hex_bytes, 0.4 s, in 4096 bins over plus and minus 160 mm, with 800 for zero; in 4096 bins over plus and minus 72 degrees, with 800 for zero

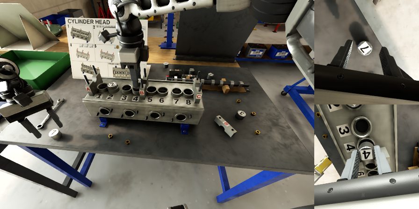R -71 266 374, 0 100 0, 10 0 100, 30. L -372 381 250, 22 94 -26, -78 1 -63, 55. Base. Head -9 46. Camera 432, 0 72 69, 100 0 0

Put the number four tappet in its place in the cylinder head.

7F97FE849800800800D078008008008008008007FA800800800800800
